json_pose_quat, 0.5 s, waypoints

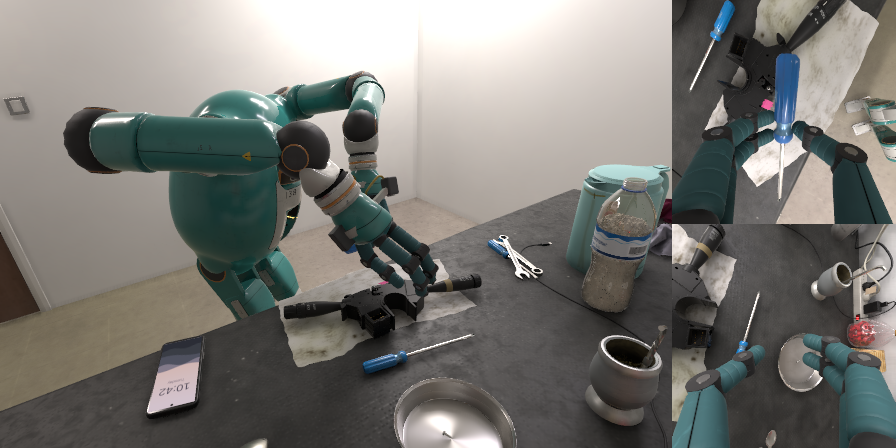R 531 -515 185, 56 9 -83, 70 -57 42, 41, tips 0 -30 145, 12 29 147, -12 29 147. L 419 -269 114, 9 -31 -94, -89 40 -22, 18, tips 0 18 146, 12 -17 147, -12 -18 147. Camera 582 -973 493, -28 86 -42, 96 28 -8
{"right": {"position": [0.531, -0.515, 0.185], "rotation": [0.098, 0.842, 0.451, 0.279], "gripper": 0.041, "thumb": [0.000, -0.030, 0.145], "index": [0.012, 0.029, 0.147], "middle": [-0.012, 0.029, 0.147]}, "left": {"position": [0.419, -0.269, 0.114], "rotation": [0.045, 0.525, -0.835, 0.160], "gripper": 0.018, "thumb": [0.000, 0.018, 0.146], "index": [0.012, -0.017, 0.147], "middle": [-0.012, -0.018, 0.147]}}

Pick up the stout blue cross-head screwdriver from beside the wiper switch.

{"right": {"position": [0.496, -0.453, 0.216], "rotation": [0.027, 0.751, 0.577, 0.319], "gripper": 0.042, "index": [0.012, 0.029, 0.146], "middle": [-0.012, 0.028, 0.146]}, "left": {"position": [0.441, -0.258, 0.140], "rotation": [0.081, 0.567, -0.767, 0.289], "gripper": 0.003, "thumb": [0.000, 0.006, 0.142], "index": [0.012, -0.008, 0.144], "middle": [-0.012, -0.010, 0.144]}}
